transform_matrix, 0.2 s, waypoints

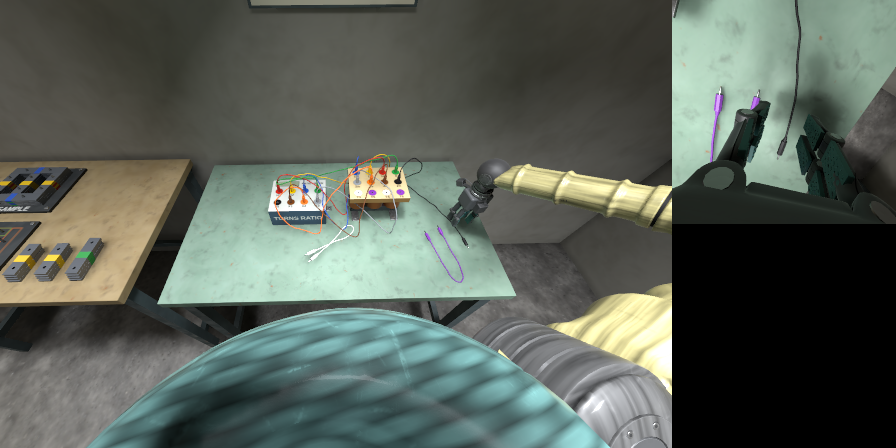R 549 -629 83, 7 -1 -100, -7 -100 1, 47. Base. Head -16 53. Camera 122 -23 810, 58 -16 -80, -28 -96 0
matrix: 0.995 -0.065 0.074 0.549 -0.064 -0.998 -0.013 -0.629 0.074 0.008 -0.997 0.083; gripper: 0.047
base: 0.000 0.000 0.000
head: -0.279 0.924

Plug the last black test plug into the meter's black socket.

matrix: 0.999 -0.053 -0.001 0.528 -0.053 -0.999 0.000 -0.642 -0.001 0.000 -1.000 0.066
base: 0.000 0.000 -0.001
head: -0.278 0.924
